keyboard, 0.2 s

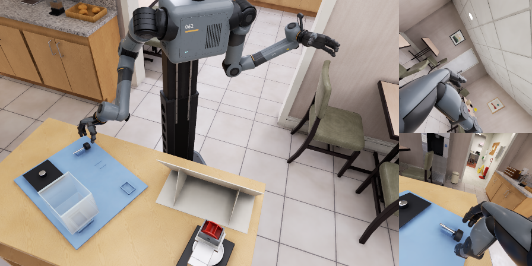R -472 1001 881, -17 95 -25, -80 1 60, 52, tips 17 12 123, 27 81 124, 6 81 125, -13 41 66. L 583 563 1093, -16 -13 -98, -99 -1 16, 96, tips 17 13 122, 29 -106 123, 6 -107 125, -18 -107 121. Base. Camera 1105, 5 73 68, 100 -7 0

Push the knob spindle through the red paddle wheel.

R> a11 f12 w13 e2
